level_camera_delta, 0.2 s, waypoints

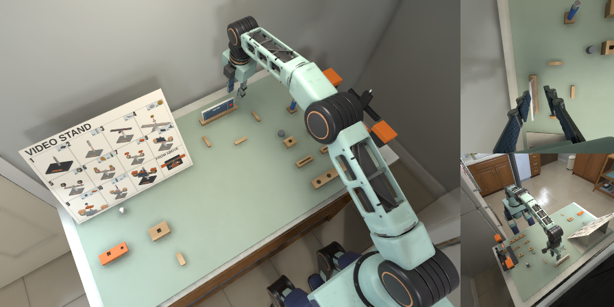R 17 835 693, -6 99 10, 68 12 -72, 36. Base. Camera 987, 0 88 47, 100 0 0

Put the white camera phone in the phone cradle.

R474522504500520503500 B500500500
